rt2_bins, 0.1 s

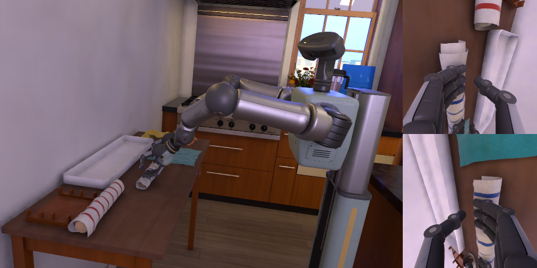R 718 -96 61, 67 0 -74, -74 -1 -67, 13, tips 0 -16 145, 23 14 146, 0 14 146, -23 14 146. L 710 77 62, 68 0 -74, 74 1 68, 14, tips 0 17 145, 23 -15 147, 0 -15 147, -23 -15 147. Base. Camera 355 1157 545, 12 -96 -27, -99 -14 8

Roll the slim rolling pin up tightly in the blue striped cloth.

0 131 128 128 128 128 128 226 128 128 128 128 128 128 128 128 128 128 128 128 132 128 128 129 127 128 226 128 128 128 128 128 128 128 128 128 128 128 128 128 128 128
